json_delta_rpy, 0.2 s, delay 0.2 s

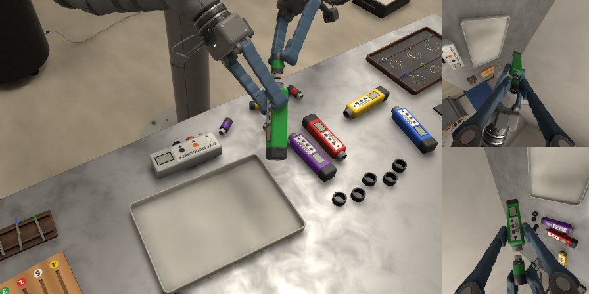R 737 131 1041, 62 53 -58, -56 -22 -80, 34. L 666 162 1080, 84 -39 -38, 54 44 72, 20. Camera 1248 -18 1566, -62 7 -78, 11 99 0

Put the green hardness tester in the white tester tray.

{"right": {"grip": 0.00}, "left": {"position": {"x": 4.0, "y": -0.1, "z": -2.2}, "grip": 0.00}}
